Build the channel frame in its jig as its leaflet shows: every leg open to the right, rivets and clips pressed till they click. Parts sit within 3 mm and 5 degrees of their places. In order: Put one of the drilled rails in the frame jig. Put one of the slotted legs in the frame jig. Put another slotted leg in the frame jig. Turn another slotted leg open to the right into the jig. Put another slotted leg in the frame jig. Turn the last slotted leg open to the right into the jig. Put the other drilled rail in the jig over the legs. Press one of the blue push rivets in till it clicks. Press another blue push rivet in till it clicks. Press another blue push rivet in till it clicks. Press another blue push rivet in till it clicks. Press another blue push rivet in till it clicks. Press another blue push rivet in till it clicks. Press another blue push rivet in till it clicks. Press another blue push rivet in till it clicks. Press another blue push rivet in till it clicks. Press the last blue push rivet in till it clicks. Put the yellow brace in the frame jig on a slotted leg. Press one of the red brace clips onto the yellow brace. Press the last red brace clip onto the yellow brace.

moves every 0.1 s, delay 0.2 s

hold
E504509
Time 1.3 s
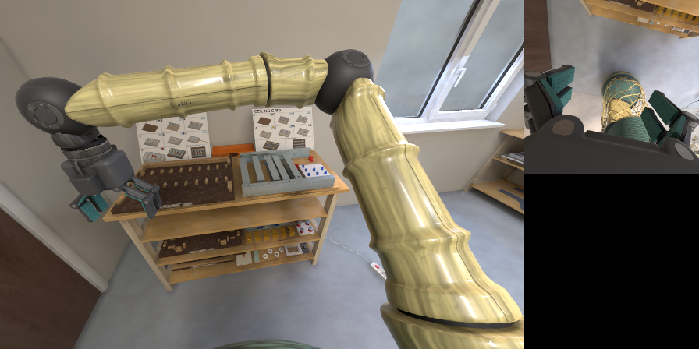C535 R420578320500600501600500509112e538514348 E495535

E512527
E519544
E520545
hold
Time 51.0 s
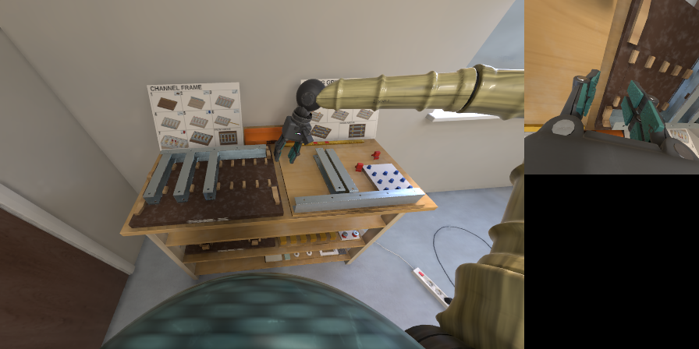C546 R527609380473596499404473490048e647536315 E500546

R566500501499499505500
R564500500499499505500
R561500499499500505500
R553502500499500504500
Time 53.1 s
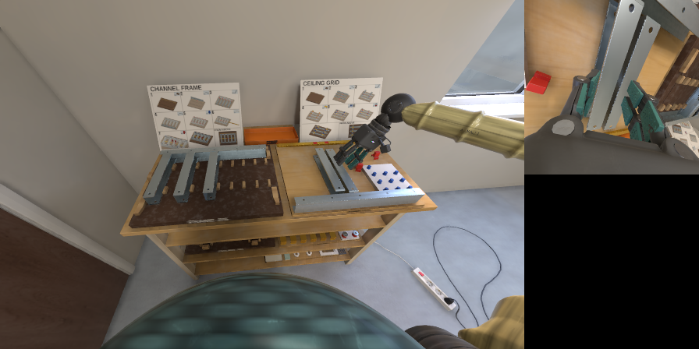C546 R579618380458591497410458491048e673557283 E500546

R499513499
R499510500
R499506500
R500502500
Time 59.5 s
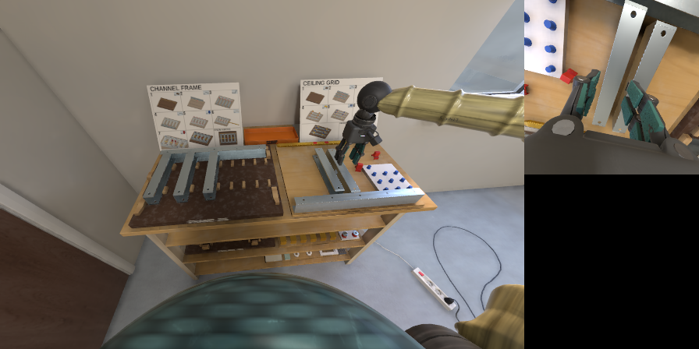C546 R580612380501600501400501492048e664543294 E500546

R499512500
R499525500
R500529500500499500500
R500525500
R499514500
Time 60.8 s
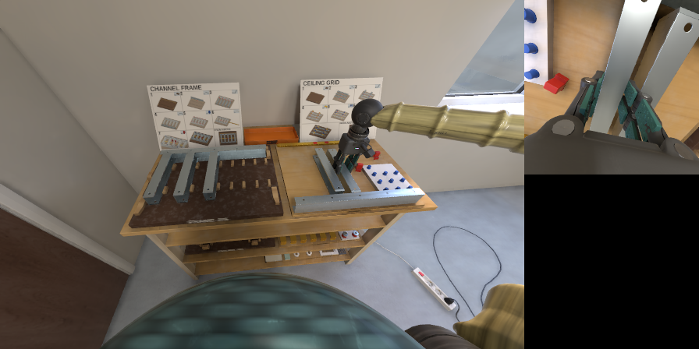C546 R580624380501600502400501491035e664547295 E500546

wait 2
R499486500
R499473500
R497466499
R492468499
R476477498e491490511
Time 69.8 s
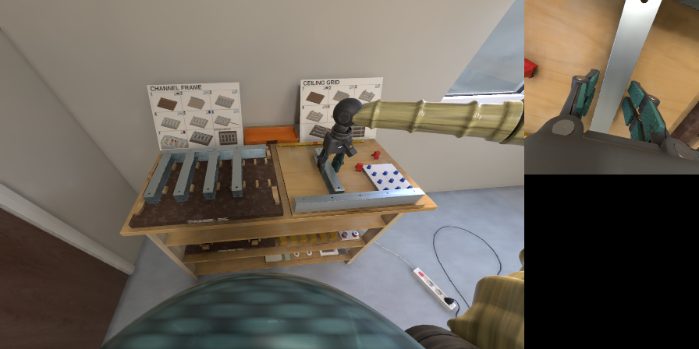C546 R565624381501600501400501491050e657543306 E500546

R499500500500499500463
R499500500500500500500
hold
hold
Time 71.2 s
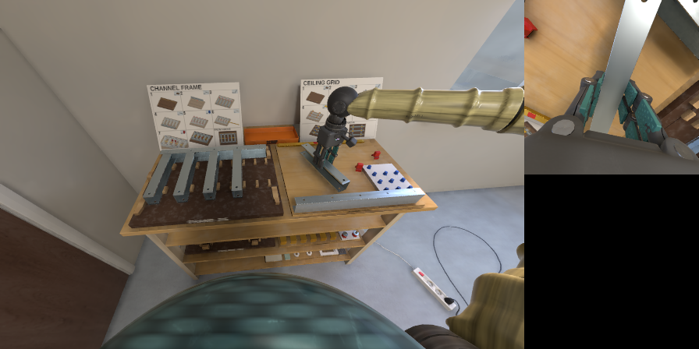C546 R555615379500600501416501446034e652538310 E500546

R475497496500468500500
R475497496500469500500
R475497496500469500500
R476497496500468501500
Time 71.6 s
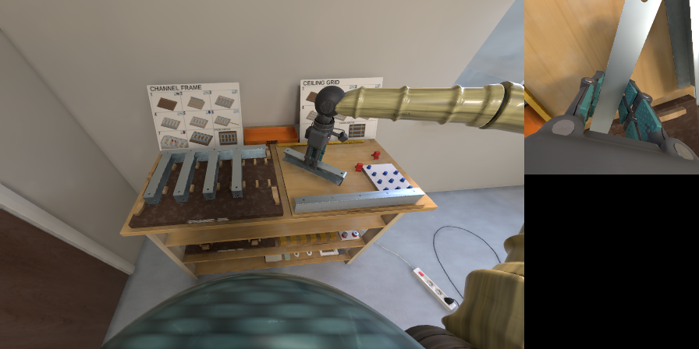C546 R544614378499600501452501412034e647538316 E500546

R476497496501468501500
R476497496501469501500
R475497496500468500500e486502515
R475497497500468500500e486503515
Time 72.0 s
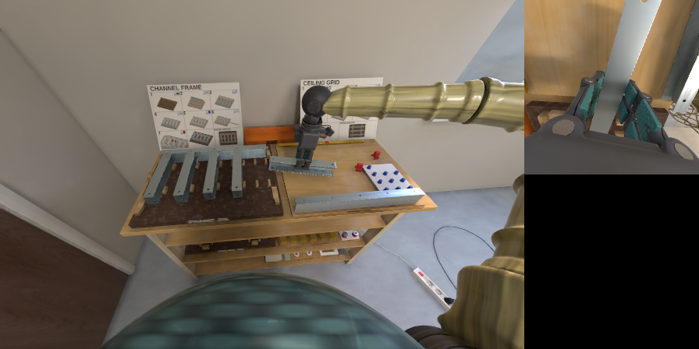C546 R534614376498600501499501400034e641538322 E500546

R476498497501469501500e486503514
R476497496501469501500e486502513
R476497496501468500500
R476497496501468500500
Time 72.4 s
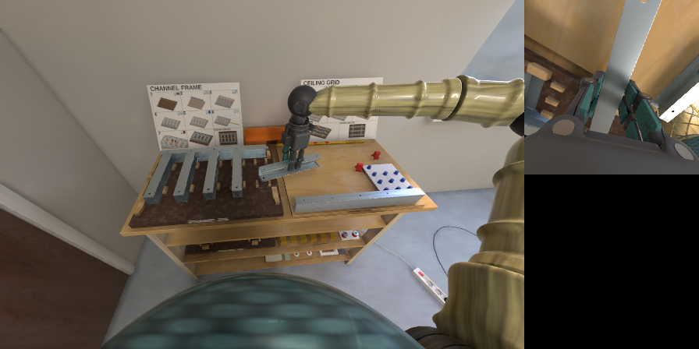C546 R523613374498600501547502412034e634539329 E500546

R476497496501468501500
R476497496501468501500
R476498496500469500500
R476499496500469500500e483506514
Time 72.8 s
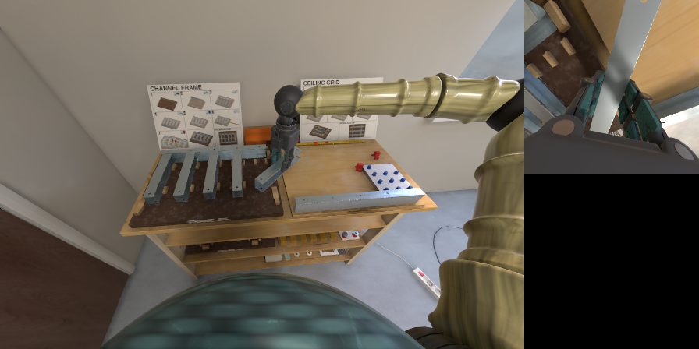C546 R513612373497600501584503445034e627539335 E500546

R476498496501469501500
R480499497501473501500
R483501497501478501500
R488504498501485500500
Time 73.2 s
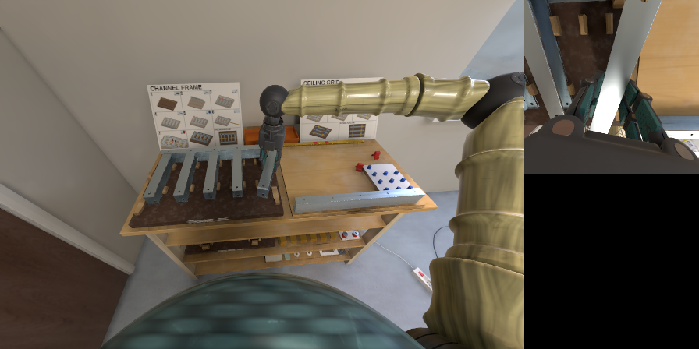C546 R502612371497600500599503490034e620541341 E500546

R493506499500492500500
R497503500500497500500
hold
R500499499
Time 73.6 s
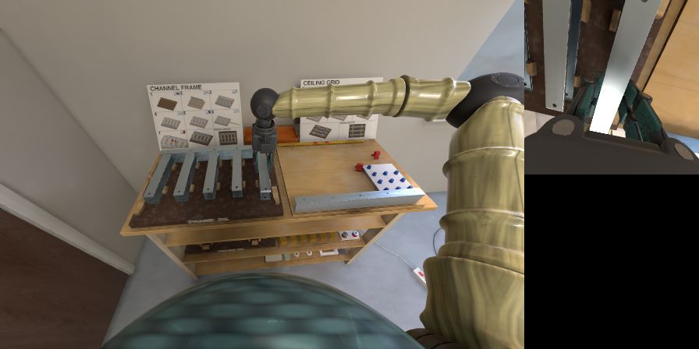C546 R498614370497600500599503509034e617543343 E500546

hold
hold
hold
R499505501
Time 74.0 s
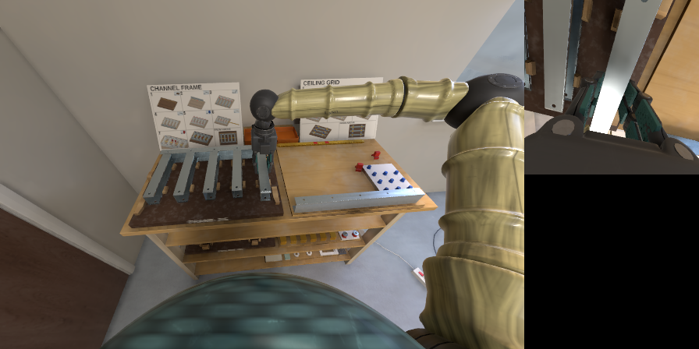C546 R498615370497600500599503510034e617543343 E500546

R499512502500499499500
R499514503
R499511504
R498506509
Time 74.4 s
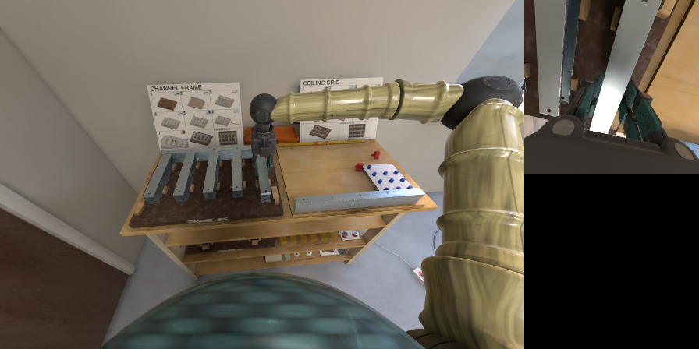C546 R498619371498600500599502510034e616545344 E500546

R498501514
R498500516
R499500514
R499500511
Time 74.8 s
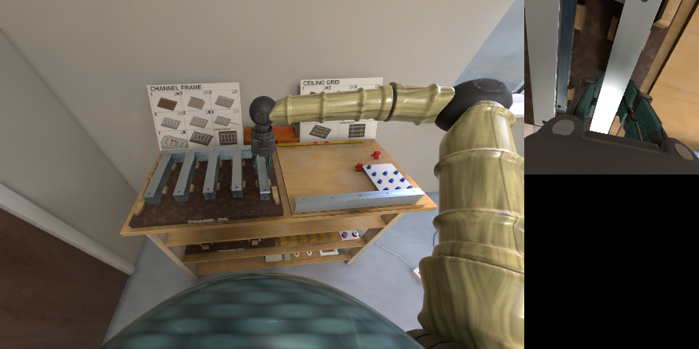C546 R497621377498600500599502510034e614546345 E500546

R499500508e497506503
R499499504e499505502
Re499502501
hold
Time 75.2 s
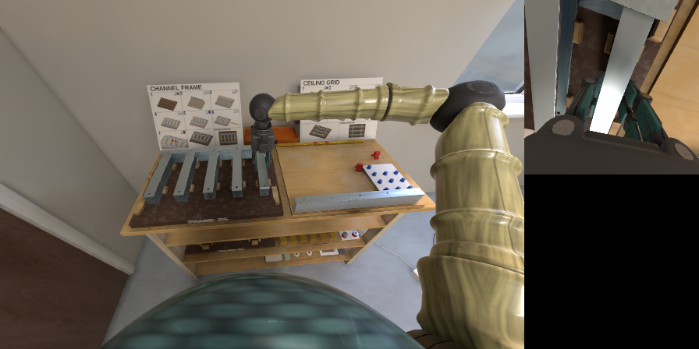C546 R497621380498600500599502510034e613548346 E500546

hold
R500501500500500500515
hold
hold
R499499500
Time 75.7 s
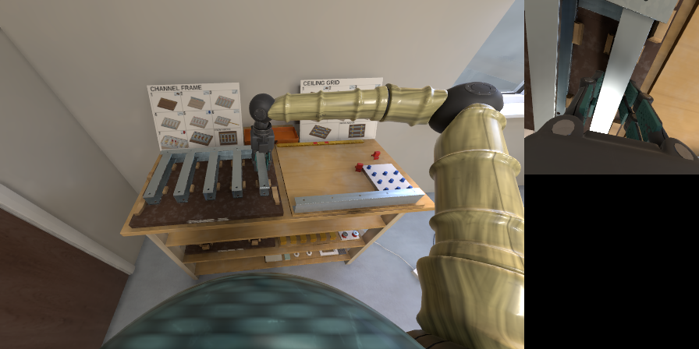C546 R497621380498600500599502510049e613548346 E500546

hold
hold
R500494500
R501483500
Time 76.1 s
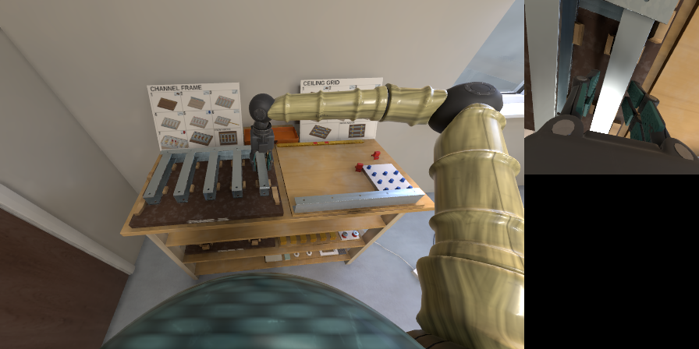C546 R497621380498600500599502510049e613548346 E500546

R507478496500504500500
R519480489500512500500
R533485482500520500497
R546489475499528499500
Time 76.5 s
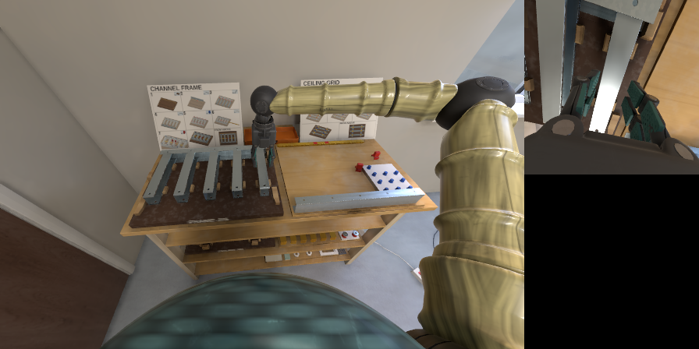C546 R501613378498600500600502502049e618543343 E500546

R552493471499532499500
R553495470499533499500
R554497470499533499500
R554497471499533499500e548506454
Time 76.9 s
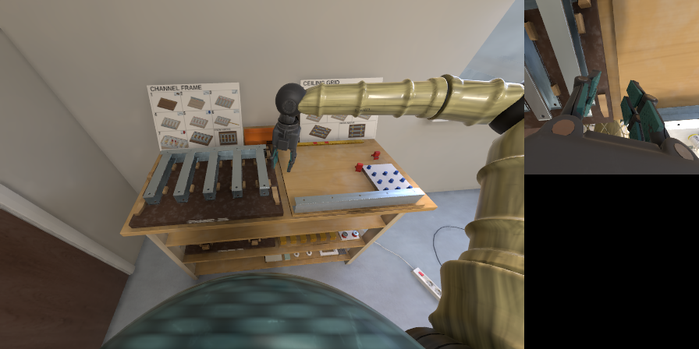C546 R522610367498600501591502458046e637540327 E500546

R555497471499534499500
R555497471499534499500
R553497471499533499500
R551497471499532499500
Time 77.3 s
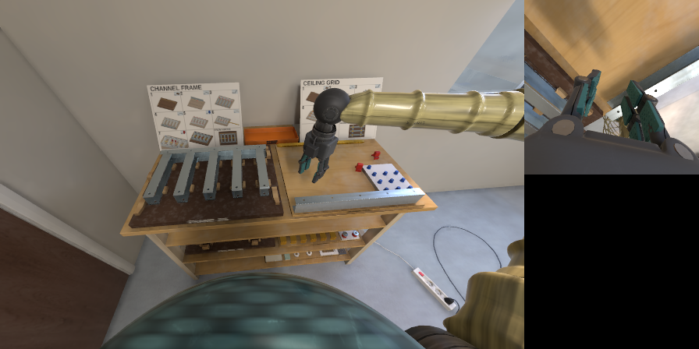C546 R546608354499600502558502419046e657543305 E500546

R546498474499529499500
R539501479499524499500
R527505486499517499500
R514510492499509499500
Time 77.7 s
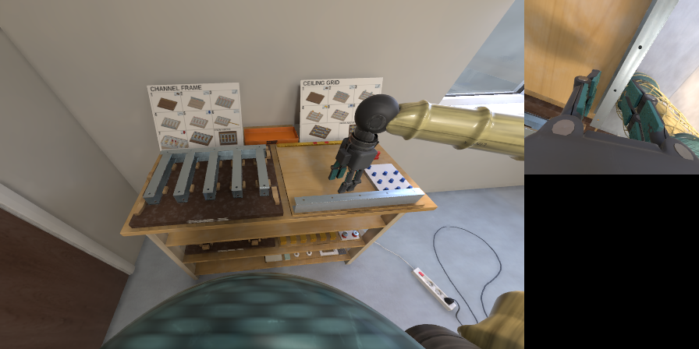C546 R566608343499600502519502402046e672550282 E500546

R505509497
R501505499500501499500
R500501500e500505502
Re499502502
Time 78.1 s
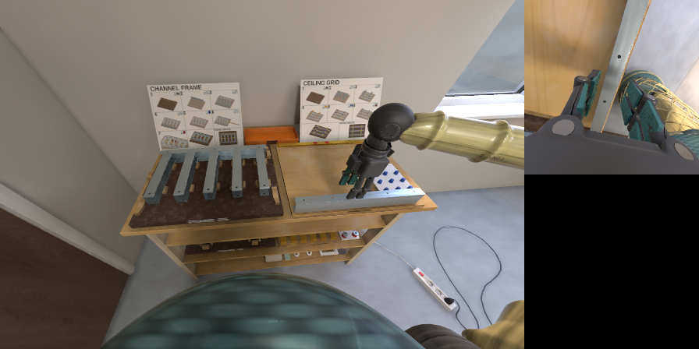C546 R571611341500600501510501401046e674553278 E500546

hold
hold
hold
hold
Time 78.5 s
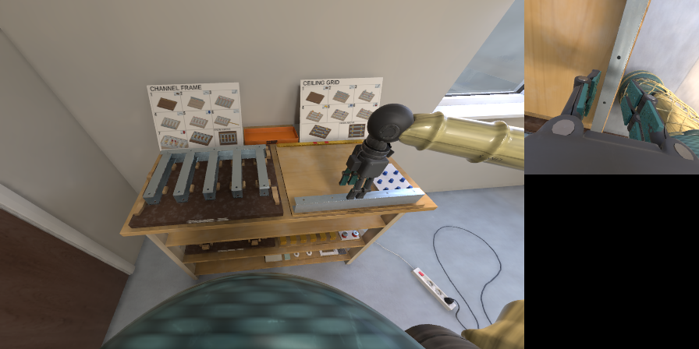C546 R571611341500600501510501401046e674554278 E500546

R499507500
R499516500
R499521500
R500522500
R500519500
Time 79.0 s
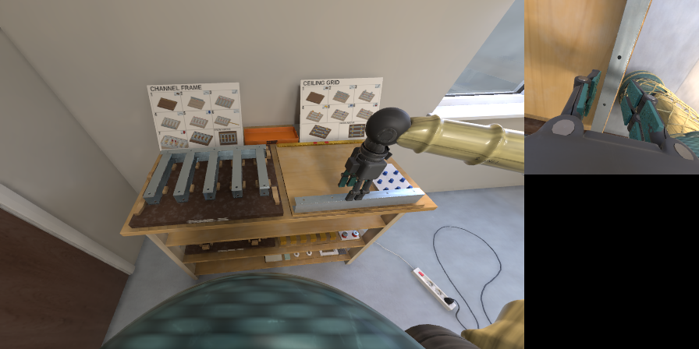C546 R571616341500600501510501401046e674555279 E500546

R499514500500500500500
R499508499
hold
hold
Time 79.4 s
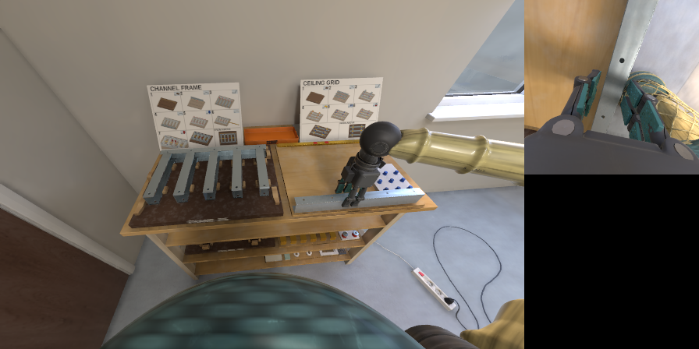C546 R571623341500600501510501401046e674557279 E500546

R500499500500500500460
R500500500500500500460
R499500500500500500460
R499500500500500500471
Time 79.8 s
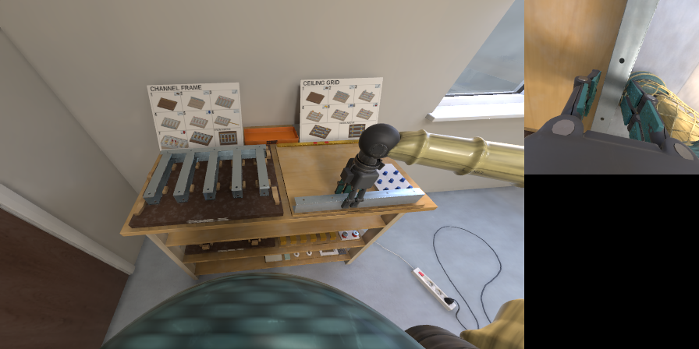C546 R571623341500600501510501401038e674557279 E500546

hold
hold
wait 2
R498490500
R495480500
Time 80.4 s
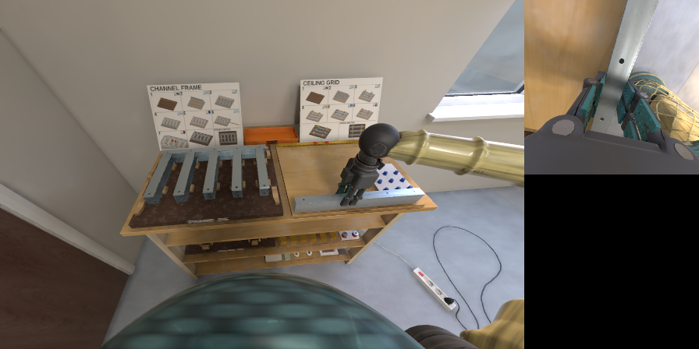C546 R571623341500600501510501401029e674557279 E500546

R483478498e492487514
R467480497e484482531
R450485497
R440491497
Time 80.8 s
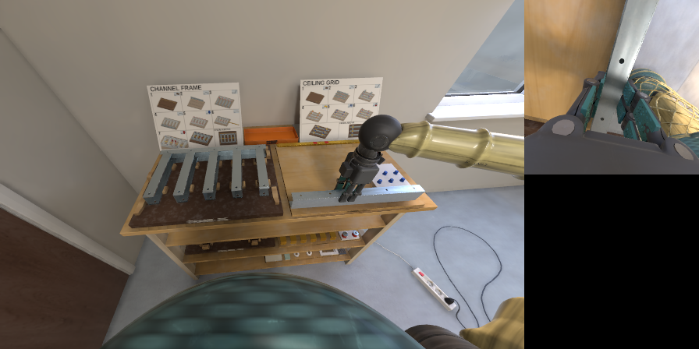C546 R563616341499600501509501400029e671552285 E500546

R435494496
R434495495e450473559
R434495495499499500500
R434496495
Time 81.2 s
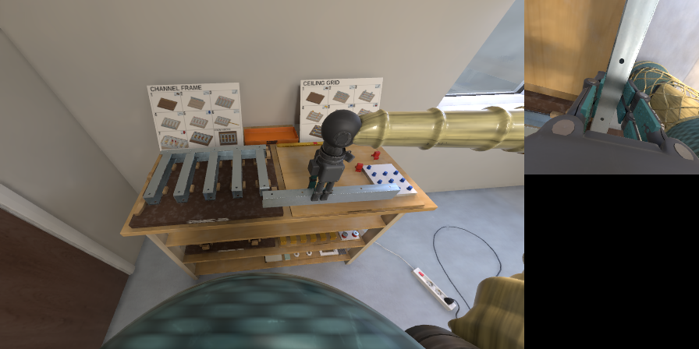C546 R536614339500600501509501400029e652539310 E500546

R434495495
R434495495e436482545
R434496496e433486541
R434496496e431487536
